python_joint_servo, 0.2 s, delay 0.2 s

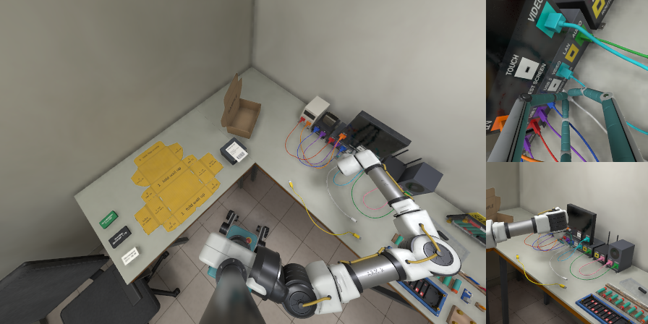R joints 119 53 -122 91 -120 56 73, 761 -373 44, 62 -25 -74, -69 27 -67, 4, tips 0 -5 196, 11 2 198, -10 2 198. Torso joints 234. Base. Camera 162 15 931, 34 16 -93, 42 -91 -1
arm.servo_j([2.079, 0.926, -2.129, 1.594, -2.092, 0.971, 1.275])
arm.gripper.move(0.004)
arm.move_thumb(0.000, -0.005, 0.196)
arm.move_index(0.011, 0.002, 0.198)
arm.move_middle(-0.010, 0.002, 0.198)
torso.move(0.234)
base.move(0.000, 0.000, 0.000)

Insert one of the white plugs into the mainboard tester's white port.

arm.servo_j([2.068, 0.915, -2.124, 1.572, -2.091, 0.961, 1.270])
arm.gripper.move(0.000)
arm.move_thumb(0.000, -0.003, 0.196)
arm.move_index(-0.003, 0.000, 0.194)
arm.move_middle(0.004, 0.001, 0.194)
